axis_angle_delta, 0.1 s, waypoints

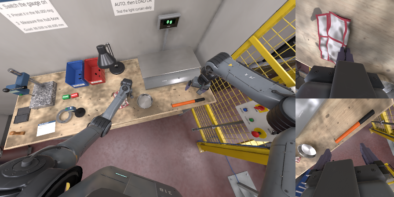R 604 -216 268, 0 0 -100, 0 -100 0, 94. L 506 317 32, -16 20 -97, 60 -76 -26, 7. Base. Camera 214 15 902, 35 10 -93, 27 -96 0

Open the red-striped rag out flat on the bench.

right position: 0.0 0.0 0.0
left position: 0.2 -0.2 -0.1; rotation: -0.90 -0.33 -0.30 0.3; gripper: 2.8
base: 0.0 0.0 0.0
